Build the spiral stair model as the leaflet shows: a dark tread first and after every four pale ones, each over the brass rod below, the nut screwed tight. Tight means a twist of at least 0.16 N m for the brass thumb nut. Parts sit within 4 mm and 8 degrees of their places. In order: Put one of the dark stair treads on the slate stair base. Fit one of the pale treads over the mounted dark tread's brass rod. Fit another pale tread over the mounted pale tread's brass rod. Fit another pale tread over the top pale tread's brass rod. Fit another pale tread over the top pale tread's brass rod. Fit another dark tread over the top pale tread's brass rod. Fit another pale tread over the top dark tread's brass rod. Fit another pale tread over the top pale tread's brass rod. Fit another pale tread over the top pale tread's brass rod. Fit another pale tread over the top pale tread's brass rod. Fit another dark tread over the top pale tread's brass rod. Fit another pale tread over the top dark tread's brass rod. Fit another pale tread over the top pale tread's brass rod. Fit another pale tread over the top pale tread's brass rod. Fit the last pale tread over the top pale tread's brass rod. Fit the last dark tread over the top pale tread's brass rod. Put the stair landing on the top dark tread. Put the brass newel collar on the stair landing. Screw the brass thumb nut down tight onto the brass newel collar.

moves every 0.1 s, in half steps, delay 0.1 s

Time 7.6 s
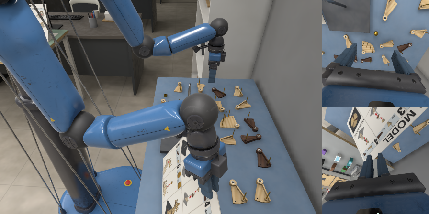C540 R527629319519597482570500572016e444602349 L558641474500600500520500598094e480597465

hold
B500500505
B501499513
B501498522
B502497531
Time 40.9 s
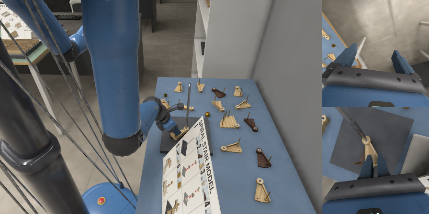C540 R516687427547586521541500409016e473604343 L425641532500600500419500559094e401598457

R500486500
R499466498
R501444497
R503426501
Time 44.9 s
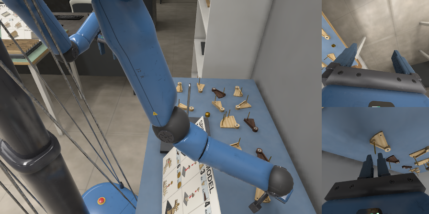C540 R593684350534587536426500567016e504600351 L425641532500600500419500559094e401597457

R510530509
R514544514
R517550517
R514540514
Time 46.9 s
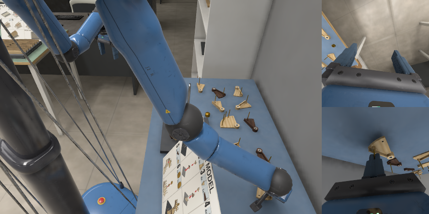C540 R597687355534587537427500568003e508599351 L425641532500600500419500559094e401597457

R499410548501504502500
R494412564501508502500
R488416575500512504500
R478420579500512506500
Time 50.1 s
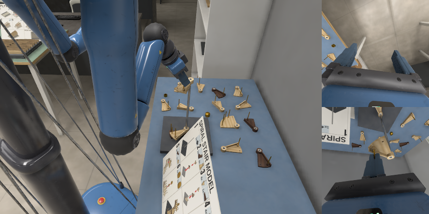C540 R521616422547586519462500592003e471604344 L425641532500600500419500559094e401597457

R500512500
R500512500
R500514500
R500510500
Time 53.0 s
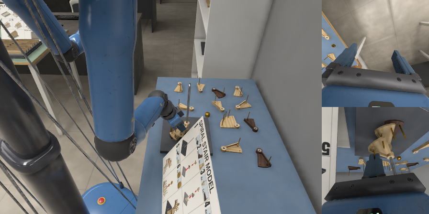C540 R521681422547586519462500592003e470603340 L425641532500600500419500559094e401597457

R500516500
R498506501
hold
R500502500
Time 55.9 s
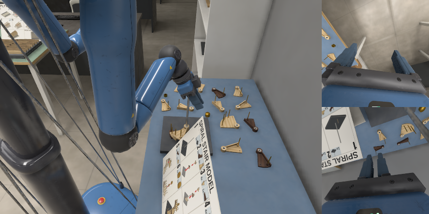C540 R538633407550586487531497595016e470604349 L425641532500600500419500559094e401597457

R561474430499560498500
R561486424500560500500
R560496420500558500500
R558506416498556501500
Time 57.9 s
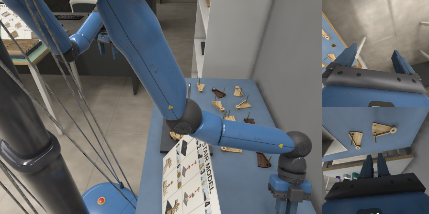C540 R587671316495587450600500491016e514597354 L425641532500600500419500559094e401597457

R502510489
hold
R500498500
hold
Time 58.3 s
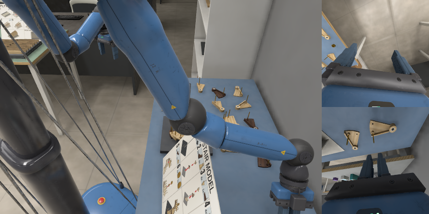C540 R587672314496587450600500491016e514597354 L425641532500600500419500559094e401597457

hold
R500504500 L500502500
R500514500e502514499 L500514500e500514500
R500530500e502532499 L500530500e500532500
R500542500e502540499 L499542498e499542498
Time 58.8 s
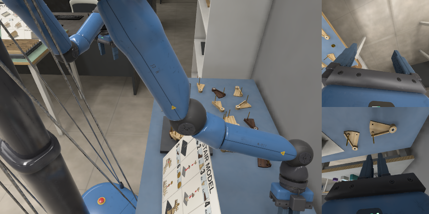C540 R587675314496587450600500491016e515600354 L425644532500600500419500559094e401601457

R500542500e502540499 L500544500e499542498
R500536500e500540500 L500536500e500540500
R500522500e498530501 L500520500e501528502
hold
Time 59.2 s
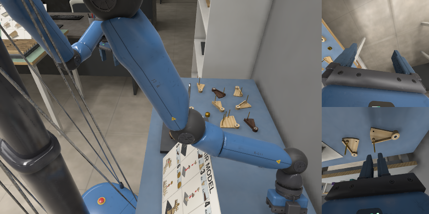C540 R587684314496587450600500491016e514608354 L425652532500600500419500559094e401609457

hold
hold
hold
R498514494500502500500
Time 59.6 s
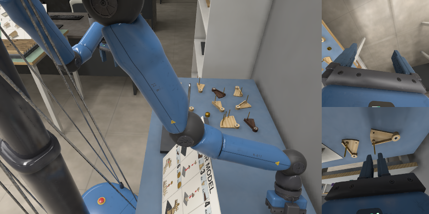C540 R587684314496587450600500491016e514608354 L425652532500600500419500559094e401609457

R497530486
R497544480
R496550478
R497540482500500500500
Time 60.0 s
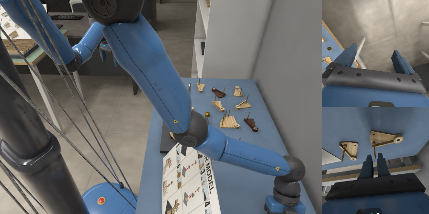C540 R586691311495587450599500490016e519605352 L425653532500600500419500559094e401609457

R498524490
R499510496
R499500498
hold
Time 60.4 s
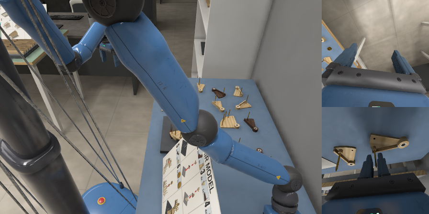C540 R586696309495587450599500490016e522604351 L425652532500600500419500559094e401609457

hold
R500500500500500500484
hold
hold
hold
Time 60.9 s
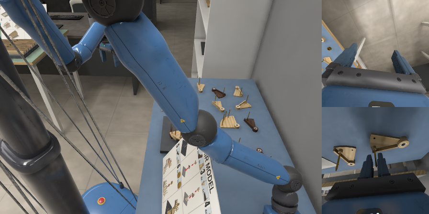C540 R586696309495587450599500490005e522604351 L425652532500600500419500559094e401609457

hold
hold
R500496500
R502476499
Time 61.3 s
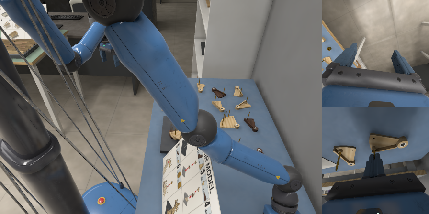C540 R586696309495587450599500490003e522604351 L425653532500600500419500559094e401609457

R501452502
R498426522
R497408544500498500500
R498408563498486501500
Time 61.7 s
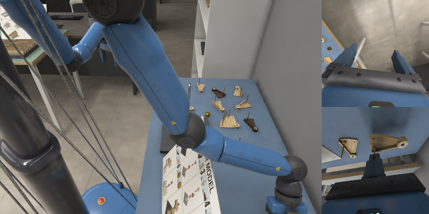C540 R586678315497587450600499492003e512609354 L425652532500600500419500559094e401609457

R496418576499474503500
R494428586499466503500
R493434588500462500500
R488436588500460500500
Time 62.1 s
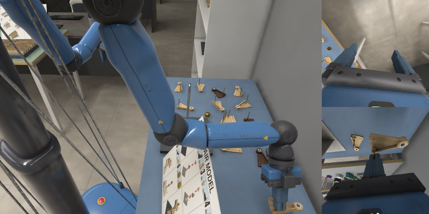C540 R585664332508587451599499515003e501613360 L425653532500600500419500559094e401609457

R486438588501460502500
R484442589501458502500
R481446592500456500500
R477448592500456500500
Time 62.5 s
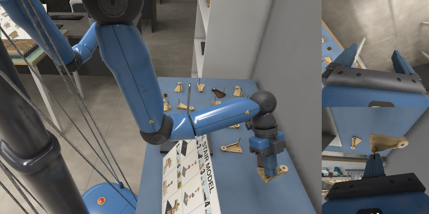C540 R582650352523587456589500546003e491615362 L425653532500600500419500559094e401609457

R476448590500454500500
R474448589500452500500
R468450587501452502500
R464452586501452502500
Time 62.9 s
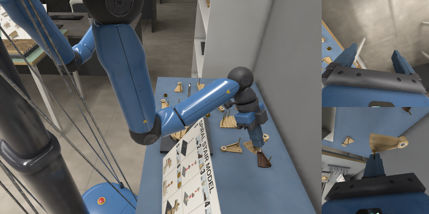C540 R575639372537586467567500574003e484616362 L425653532500600500419500559094e401609457

R461454585500450500500
R460456586500448500500
R456456583500448500500
R450458578501448502500
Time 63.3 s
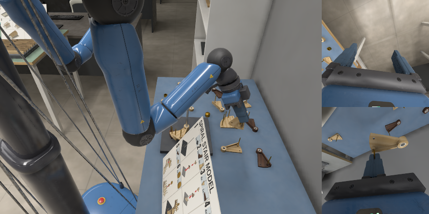C540 R566628390548586483534500594003e480616361 L425653532500600500419500559094e401609457

R447460575501446502500
R444462572500444500500
R441464569500444500500
R438466564501442502500
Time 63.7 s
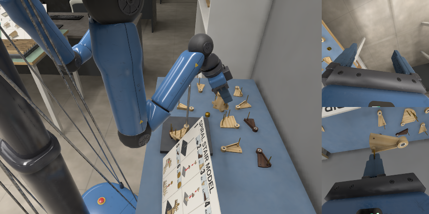C540 R554620406551586503493500600003e477616360 L425653532500600500419500559094e401609457

R438470557501442502500
R450480542500454500500
R466488528500468500500
R482494515501482502500
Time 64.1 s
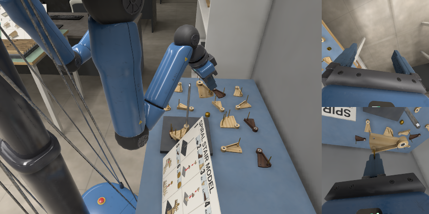C540 R543615415546586520460500591003e476616358 L425653532500600500419500559094e401609457

hold
R500500500
hold
R498500501
R492500512
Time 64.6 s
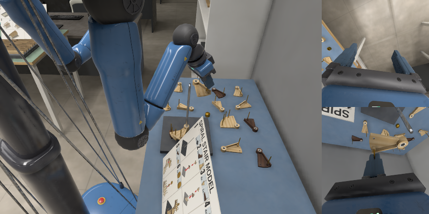C540 R542615416545587521457500590003e476616358 L425653532500600500419500559094e401609457

R485500523
R482504526
R484508521500498500500
R488508513
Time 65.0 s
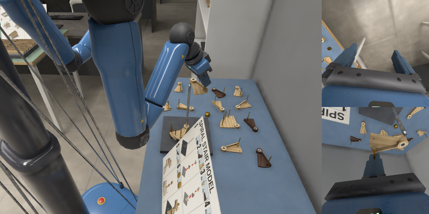C540 R539615421545587521457500590003e476616359 L425653532500600500419500559094e401609457

R494508507
R499510503
R500512500
R500514500
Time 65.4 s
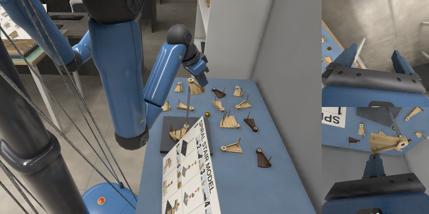C540 R538618422545587522457500590003e476616358 L425653532500600500419500559094e401609457

R500514500
R500508500
hold
hold
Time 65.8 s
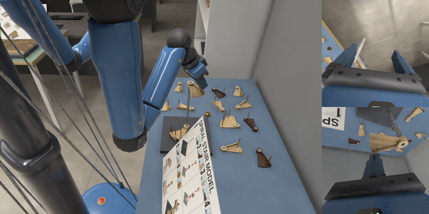C540 R538620422545587522457500590003e475616357 L425653532500600500419500559094e401609457

R497514497500506500500
R492534495500514500500
R486562492499524498500
R481586490500532500500
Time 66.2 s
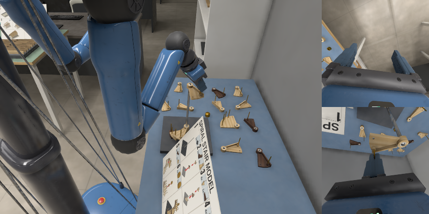C540 R537626421547587518464500593003e472616352 L425653532500600500419500559094e401609457

R477598489502536499500
R476602492502538499500
R476602494500540500500
R476598494501538502500
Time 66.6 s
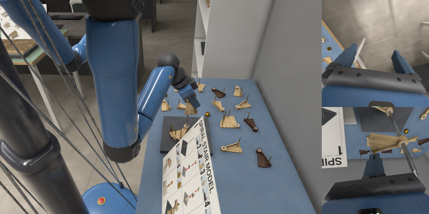C540 R532648419551586504492500600003e471615346 L425652532500600500419500559094e401609457

R482578498501526502500
R489556500500512500500
R496528500
R497506499503502501500
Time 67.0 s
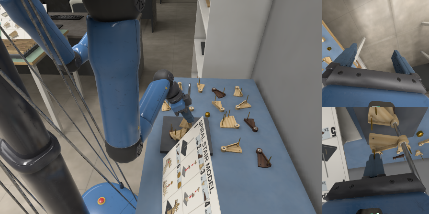C540 R529664419551586495508501600003e472615346 L425653532500600500419500559094e401609457

hold
hold
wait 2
R501500502
hold
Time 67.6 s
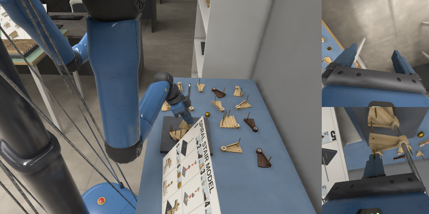C540 R529664419550586496509500600003e472615346 L425653532500600500419500559094e401609457

hold
R499504503500504500500
R498512501500506500500
R498516501
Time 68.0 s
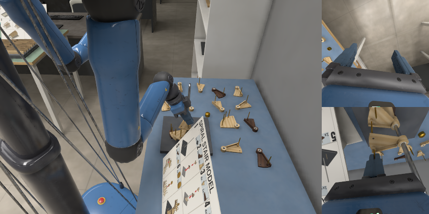C540 R529665419550586494511500599003e472616347 L425652532500600500419500559094e401609457

R500520500500502500500
R500530500
R500538500
R500542500
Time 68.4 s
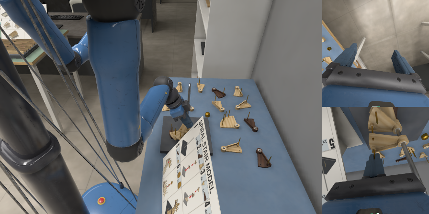C540 R529672419550586493512501599003e472616348 L425652532500600500419500559094e401609457

R498540501
R498530501
R500516500502500499500
R501506502
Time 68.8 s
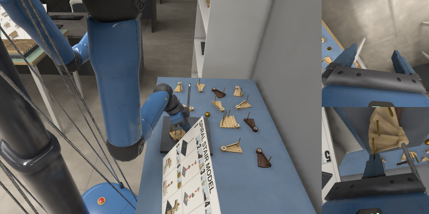C540 R528679419550586494512500599003e473616348 L425652532500600500419500559094e401609457

hold
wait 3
R500500500
hold
hold
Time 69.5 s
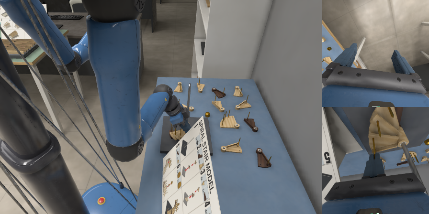C540 R528679419550586494512500599003e473616348 L425653532500600500419500559094e401609457

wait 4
R500500500500500500513 L500500500500500500460
L500500500500500500460
L500500500500500500460
L500500500500500500460
L500500500500500500460
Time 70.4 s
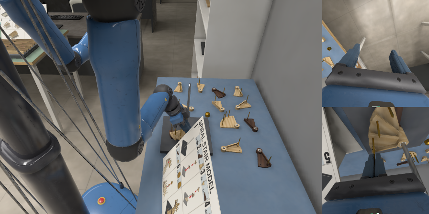C540 R528679419550586494512500599016e473616348 L425653532500600500419500559065e401609457

L500500500500500500460
L500498500500500500472
hold
hold
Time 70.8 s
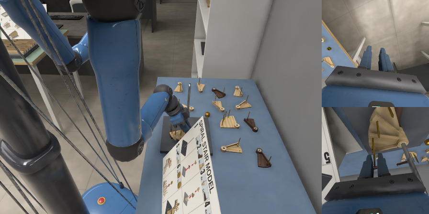C540 R528679419550586494512500599016e473616348 L425652532500600500419500559016e401609457

R500486500 L509506495502504499500
R500466500 L524514485505512496500
R500444500 L545522472508522493500
R502424499 L569532461511532489500
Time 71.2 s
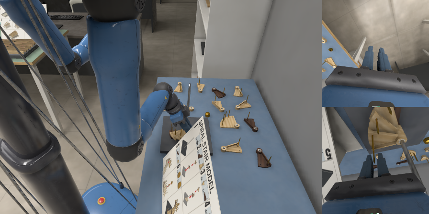C540 R528671419550586494512500599016e472616347 L430656529503600503425500566016e401611453

R522414496498496501500 L583538454512536487500
R555412492498490501500 L587538452511536485500
R581422489499486498500 L589536452511536485500
R598438482499484498500 L590536449510534486500
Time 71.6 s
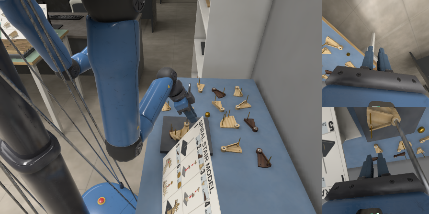C540 R536655418550587497507500600016e472616350 L447663520513599509443500582016e401613443

R608456474499482498500 L591534451507534485500
R613472470499480498500 L591532451506534483500
R613488464499480498500 L592532450506534483500
R610502457501478497500 L594532448504536483500
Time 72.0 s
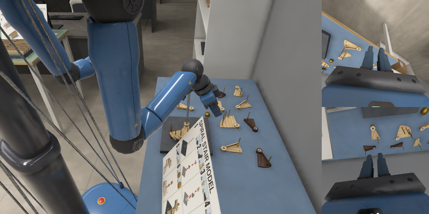C540 R560646412550586504492500600016e475616358 L467671509527596510467500594016e403614440

R603520451501476497500 L594530450504536482500
R595538445499476496500 L592528450502534482500
R573544449499478496500 L592528450502534482500
R545542460501482497500 L592530450499536481500
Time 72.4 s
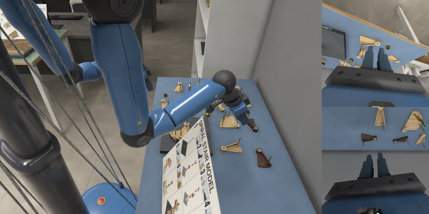C540 R582652401550586513475500597016e482616361 L488678497540591503493500600016e408613441

R522530474502490499500 L577528460498530484500
R507514491500496500500 L553524476500520489500
L529516487500512494500
L511506496
